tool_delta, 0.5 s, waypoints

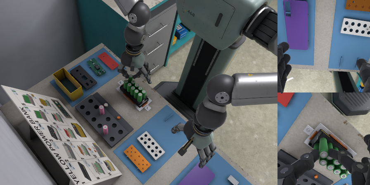R 20 877 614, -3 100 -5, 100 3 -2, 13, tips 0 -16 145, 23 78 145, 0 14 146, -23 79 145. L 221 812 293, 0 100 0, -69 0 72, 123, tips 0 71 145, 23 -69 147, 0 -69 147, -23 -69 147. Base. Camera 968, 5 85 52, 100 -6 0

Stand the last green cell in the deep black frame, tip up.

R497496503496505500502t500499500i500500500m500501500r500501500 L500500500500500500499t500500500m500500500 B500500500
